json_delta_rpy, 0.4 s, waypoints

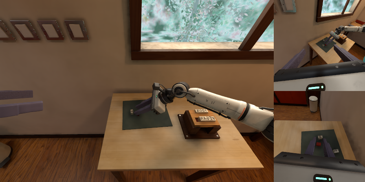R 513 -24 850, 15 69 -71, 98 -22 -1, 31. L 376 293 1108, 56 -65 -51, -61 -74 27, 128. Base. Camera 152 -4 1348, 72 -3 -70, -4 -100 0

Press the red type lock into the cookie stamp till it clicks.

{"right": {"position": {"x": 0.4, "y": -1.1, "z": -1.4}, "rotation": {"roll": 0.0, "pitch": -0.2, "yaw": -0.2}}, "left": {"position": {"x": 0.0, "y": -0.1, "z": 0.0}}}
